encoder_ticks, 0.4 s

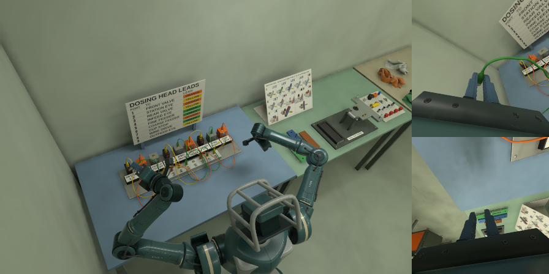R joints 127 41 -115 91 -83 105 -55, 491 -309 209, 6 -42 -91, 99 12 1, 20. L joints 135 63 -62 111 -119 115 -21, 368 389 528, 86 42 -29, -8 -45 -89, 13. Torso joints 309. Base. Camera -259 411 1451, 57 -27 -77, -35 -93 7
3494,2513,738,3084,1100,3243,1419,20,3587,2764,1342,3313,698,3354,1808,13,309,0,0,2048

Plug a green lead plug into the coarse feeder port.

3494,2513,738,3084,1100,3244,1419,20,3452,2812,1390,3497,842,3302,2155,10,309,0,0,2048
